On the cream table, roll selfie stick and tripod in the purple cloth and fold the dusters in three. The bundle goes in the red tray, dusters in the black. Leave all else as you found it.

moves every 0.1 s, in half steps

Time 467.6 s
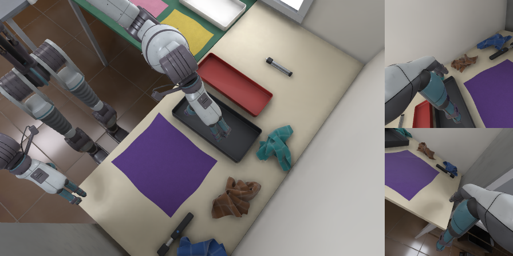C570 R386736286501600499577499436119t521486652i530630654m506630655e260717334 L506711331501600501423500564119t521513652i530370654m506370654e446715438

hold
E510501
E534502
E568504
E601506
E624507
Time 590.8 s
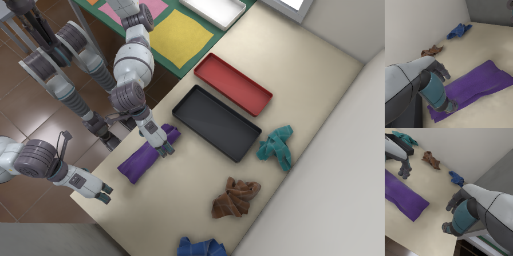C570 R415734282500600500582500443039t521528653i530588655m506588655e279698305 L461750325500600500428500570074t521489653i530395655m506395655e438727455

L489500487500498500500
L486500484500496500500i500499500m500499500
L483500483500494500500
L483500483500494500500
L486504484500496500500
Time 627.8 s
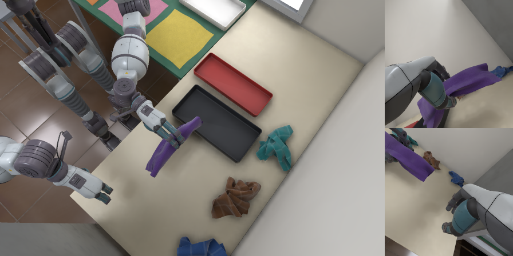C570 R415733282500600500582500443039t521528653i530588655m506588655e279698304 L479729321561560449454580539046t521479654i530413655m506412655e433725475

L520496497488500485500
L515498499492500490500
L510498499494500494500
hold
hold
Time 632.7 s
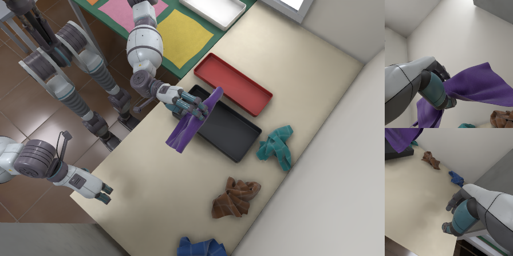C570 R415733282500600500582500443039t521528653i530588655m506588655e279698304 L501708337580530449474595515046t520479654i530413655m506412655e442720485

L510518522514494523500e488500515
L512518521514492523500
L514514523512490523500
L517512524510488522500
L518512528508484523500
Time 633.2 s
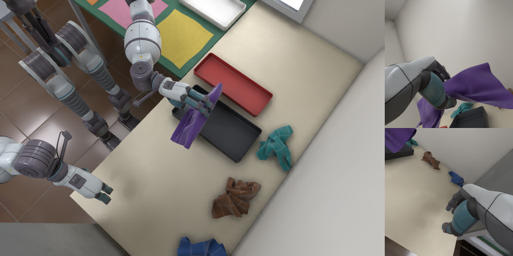C570 R415733282500600500582500443039t521528653i530588655m506588655e279698304 L504713343576551459455586522046t520479654i530413655m506412655e438720487

L519512529505482521500
L520508531503480520500
L521508531503478520500e483510481
L523508530504476522500e485512476
L523506530504478522500
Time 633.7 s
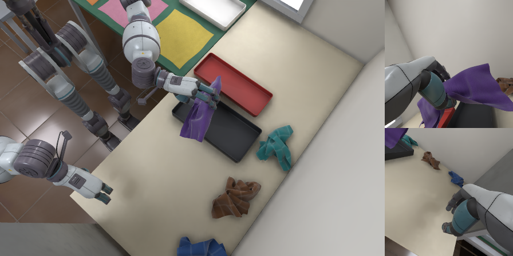C570 R415733282500600500582500443039t521528653i530588655m506588655e279698304 L510717352570567475434574515046t520479654i530413655m506412655e434723483

L521508531504478522500
L523508530503478520500
L523508530503478520500
L523508530503478520500
L523508530503478520500e496510463
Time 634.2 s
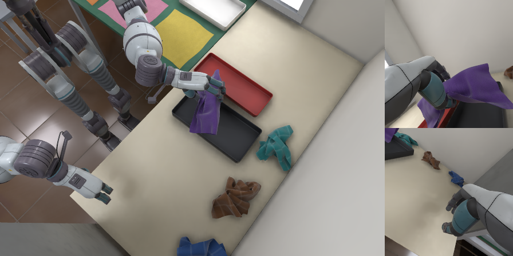C570 R415733282500600500582500443039t521528653i530588655m506588655e279698304 L515720360559580488420560502046t520479654i530413655m506412655e430726476

L524508532503478520500e500508464
L524510532504478522500e501508461
L523508530504478522500
L525508529505478521500
L523508530505478520500
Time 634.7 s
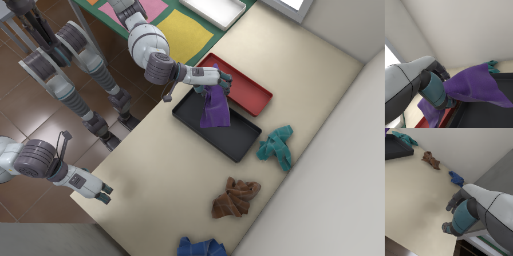C570 R415733282500600500582500443039t521528653i530588655m506588655e279698304 L521724369544590501411544488046t520479654i530413655m506412655e430728466

L526508531503478520500
L525510534501478521500
L527510535502478518500e511500466
L527512535501478515500e512498473
L530510538498476513500e510498475
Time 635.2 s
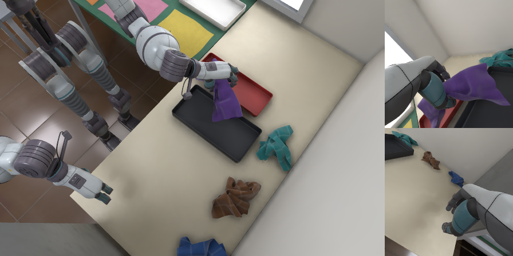C570 R415733282500600500582500443039t521528653i530588655m506588655e279698304 L526726377530595507409531473046t520479654i530413655m506413655e431728458

L530514542496474512500e505500479
L532512542494474508500
L532514542496476508500
L532514542496476508500
L532514542496476508500
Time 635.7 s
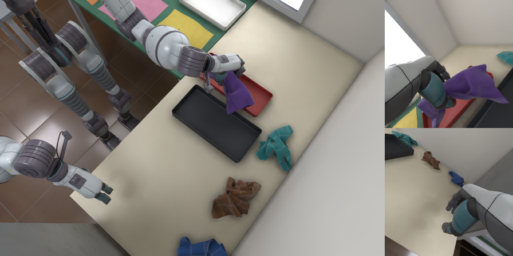C570 R415733282500600500582500443039t521528653i530588655m506588655e279698304 L534731389519598509416521450045t520478654i530413655m506413654e432728453

L532514542494474508500
L532512542494474508500e516498484
L532512544496476508500m500505499
L532514544496476508500
L532514544496476508500i499511498
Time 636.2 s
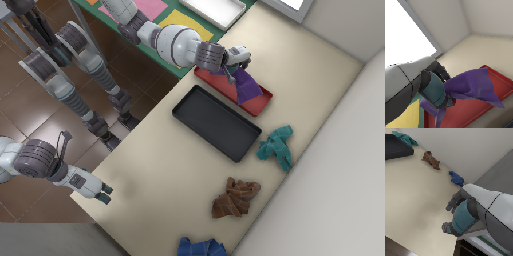C570 R415733282500600500582500443039t521528653i530588655m506588655e279698304 L542735399510599507427512432041t520475654i530415655m506413655e436728448

L530512538496478508500t502483497
L525510534496480506500
L517506524497486503500m500506498
L512502515499492503500
L505502507
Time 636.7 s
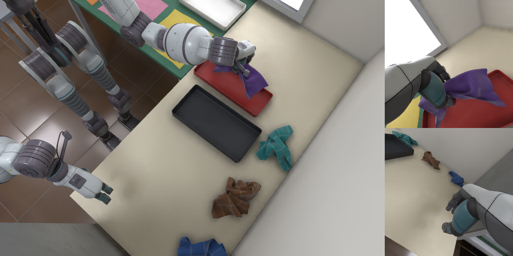C570 R415733282500600500582500443039t521528653i530588655m506588655e279698304 L547737406505600505436507424041t521475654i530414655m506414654e439727444

hold
Lt502482497
hold
hold
Li500512497
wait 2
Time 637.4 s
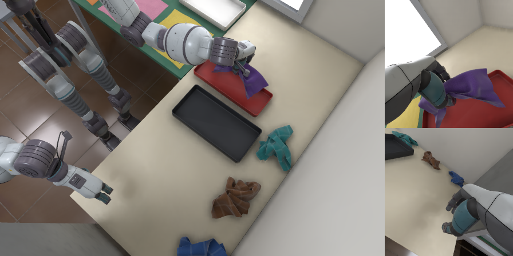C570 R415733282500600500582500443039t521528653i530588655m506588655e279698304 L547737406504600505436507423041t521475654i530415655m506414654e439727444

hold
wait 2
L501498502503500497500
L501496502508500493500
L503496503514500486500
L506496504519500483500e504498524
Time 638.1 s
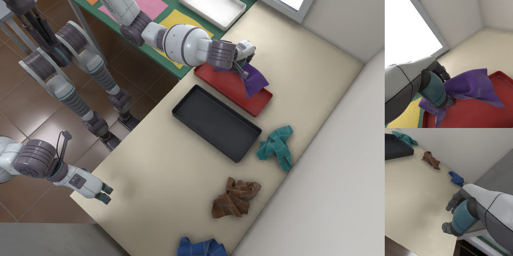C570 R415733282500600500582500443039t521528653i530588655m506588655e279698304 L547737406508599509436512424041t521475654i530415655m506414654e439727446

L505496507521500482500
L505496507521498482500
L504498505522498484500
L505498507522500484500
L506498506521500482500t500494498i500504499m500504500
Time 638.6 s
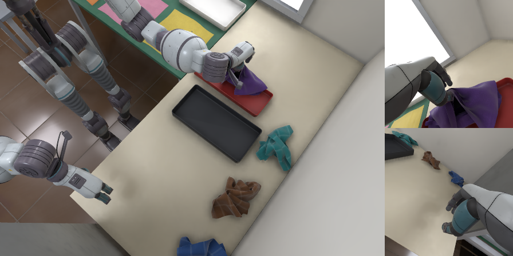C570 R415733282500600500582500443039t521528653i530588655m506588655e279698304 L549735409524593529441538429016t523459651i530426652m506419653e440726451

L505502507521500482500i500503500e493504509
L506500506521500482500t499509503i500494503m500497502e483506493
L503500503515500488500t499507504i500496503m500499502e483506493
Lt499503502i500500501m500503501
L500500500t500496500i500505500
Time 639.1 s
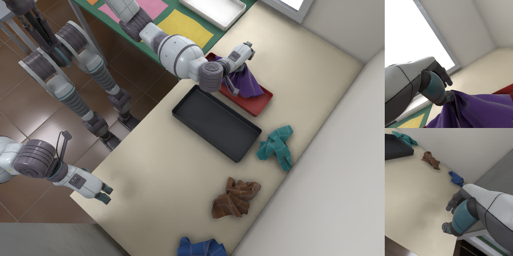C570 R415733282500600500582500443039t521528653i530588655m506588655e280698304 L551735411535584542447554435020t522463653i530424655m506421655e438727451

L500500500t500494500i500505500m500506500
Li500505500m500505500
Lt500496500i500505500m500505500
L500500500t500495500i500505500m500505500
Li500505500m500505500
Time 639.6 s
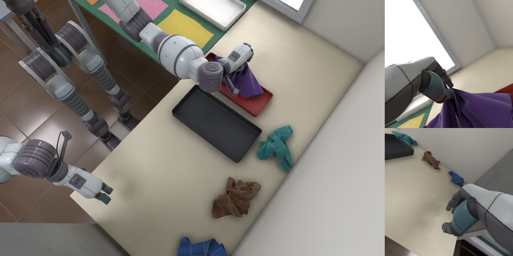C570 R415733282500600500582500443039t521528653i530588655m506588655e279698304 L551735411534584542447554435007t522457653i530431655m506428655e438727451

Lt499495500i500506500m500505500
Lt499495500i500506500m500506500
Lt500495500i500505499m500505500
Lt500493500m500506500
Lt501492498i500507498m500502499
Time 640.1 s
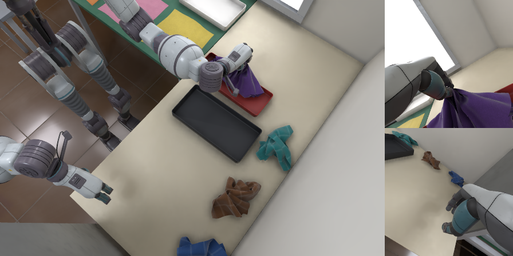C570 R415733282500600500582500443039t521528653i530588655m506588655e279698304 L551735411534584542447554435000t521453655i530435656m506437655e438727451

Lt502486495i500511496m500504498
Lt502480493i499515495m501506497
hold
hold
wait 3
L499498498t503478493i499514495m500505497
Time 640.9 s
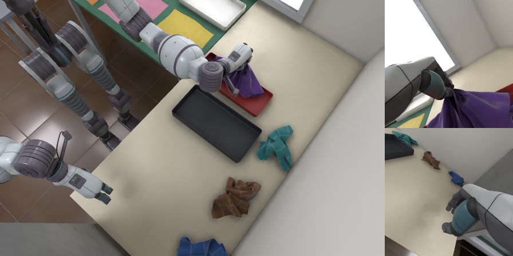C570 R415733282500600500582500443039t521528653i530588655m506588655e279698304 L551735411534584542447554435000t520453654i530436655m506439655e438727451

Lt503477492i499515494m500506497
L499500496
L499502496
L497502497
L497502497
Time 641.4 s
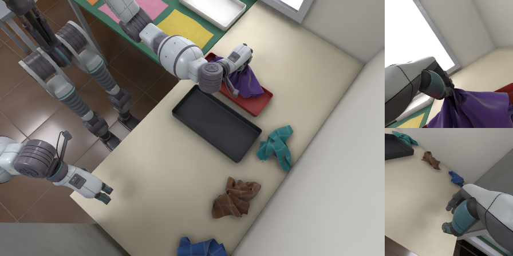C570 R415733282500600500582500443039t521528653i530588655m506588655e279698304 L551735410534584542447554435000t521452654i531436655m506438655e437727450

hold
L499502496
L499502498
hold
hold
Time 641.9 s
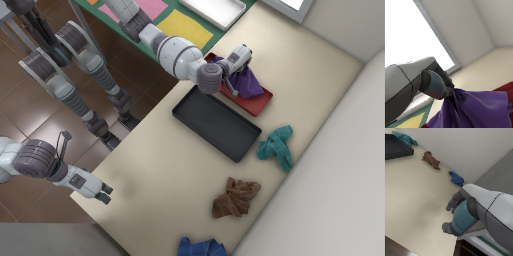C570 R415733282500600500582500443039t521528653i530588655m506588655e279698304 L550735409534584542447554435000t521452654i531436655m506438655e437727450

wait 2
L499502498496500501500
L497504497493500505500
L494504494489500510500
L493506492485500512500
L492506490483500512500
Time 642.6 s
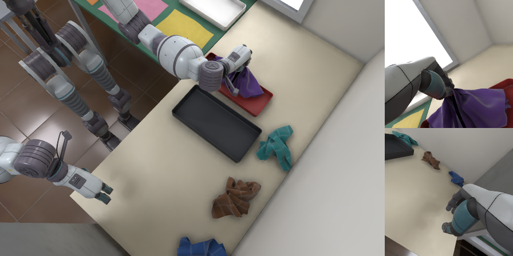C570 R415733282500600500582500443039t521528653i530588655m506588655e279698304 L549736408530589535444546431000t521452654i531436655m506438655e436728448

L493510492484500514500
L493510492484500514500
L493510492486500514500
L493510492485500512500
L494512494485500512500
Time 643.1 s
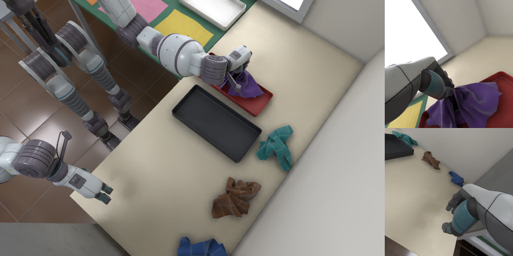C570 R415733282500600500582500443039t521528653i530588655m506588655e279698304 L547739405519595523439530426000t521452654i531436655m506438655e434728444

L493514492485500512500
L493514492485500512500
L495514493485502512500e499500492
L496514495487500511500e501500496
L496510495489500510500
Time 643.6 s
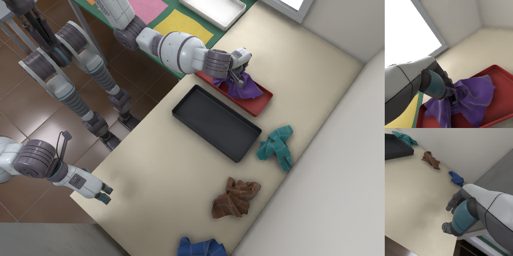C570 R415733282500600500582500443039t521528653i530588655m506588655e279698304 L545743403510599511437515424000t521452654i531436655m506438655e433728441

L496506495492500507500
L499504498
hold
L500500500
hold
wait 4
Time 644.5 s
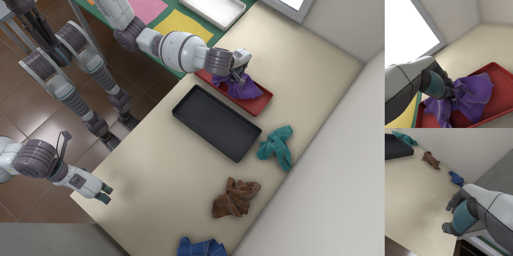C570 R415733282500600500582500443039t521528653i530588655m506588655e279698304 L544744402506600507436509423000t521452654i531436655m506438655e432728440

L500502500
hold
hold
hold
L500494500502502499500
L500488500503502497500
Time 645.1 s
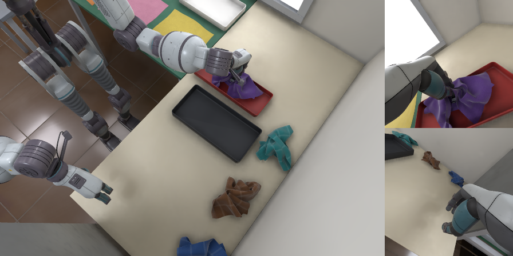C570 R415733282500600500582500443039t521528653i530588655m506588655e279698304 L544744402506600507436509424000t521452654i531436655m506438655e432728440

L500482500506504494500
L501478502507506491500
L501474502509506490500
L501474502511506490500
L501474502511506490500
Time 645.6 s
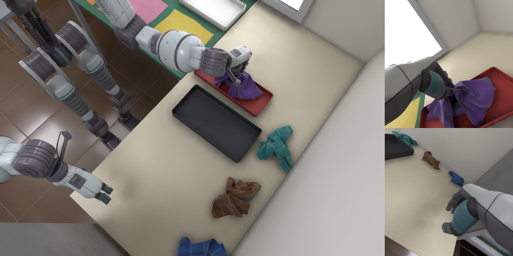C570 R415733282500600500582500443039t521528653i530588655m506588655e279698304 L545738403514598514434519428000t521452654i531436655m506438655e433728443

L501476502511506490500
L501476502509508490500
L501476502510508492500
L501474502510506492500
L501474502509506490500
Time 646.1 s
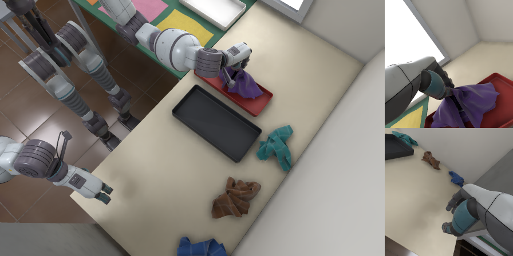C570 R415733282500600500582500443039t521528653i530588655m506588655e279698304 L545732404523595521432531434000t521452654i531436655m506438655e434728448

L501476502509506490500e507498525
L498478501509508490500e507498527
L498478501507508491500e505498526
L497484499506510492500
L500480500506510492500
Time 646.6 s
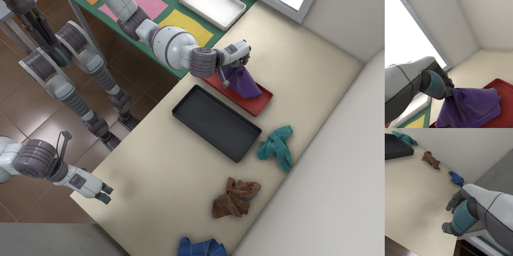C570 R415733282500600500582500443039t521528653i530588655m506588655e279698304 L545726404532591526430541441000t521452654i531436655m506438655e435728454

L498482501506510492500
R500500500 L498480501506508492500
L498484501506508492500
L498482501506510492500
L497482499506510492500
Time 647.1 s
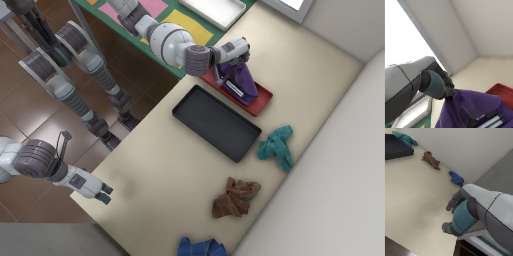C570 R415733282500600500582500443039t521528653i530588655m506588655e279698304 L545721404541587528429549449000t521452654i531436655m506438655e435727460

L497480499504510492500
L498482501506508492500
L498482501506510492500
L498482501506510492500
L498482501506510492500
